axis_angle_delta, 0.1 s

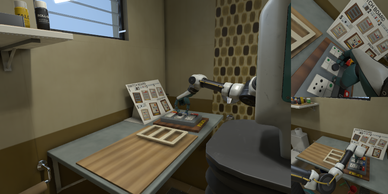R 505 -556 94, 1 -2 -100, 100 6 1, 40, tips 15 19 124, 24 74 125, 6 74 125, -10 40 65, -21 39 59. Base. Camera 52 448 393, 59 -79 -18, -81 -59 -4

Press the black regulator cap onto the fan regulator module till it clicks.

position: -1.1 -0.1 -0.2; rotation: 0.95 0.32 -0.02 1.0; gripper: 4.0; thumb: 0.0 0.0 0.0; index: 0.0 0.1 0.0; middle: 0.0 0.1 0.0; ring: 0.0 0.0 0.1; little: 0.0 0.0 0.0
base: 0.0 0.0 0.0
